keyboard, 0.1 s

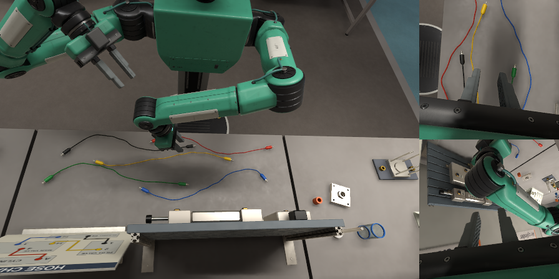R -148 470 384, 63 65 -43, 58 -3 81, 28. L -8 758 346, 45 89 -3, -6 0 -100, 28. Base. Camera 939, 11 89 44, 99 -13 0

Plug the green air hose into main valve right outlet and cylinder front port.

R> a12 f14 s3 q3 j3 L> a1 f2 s5
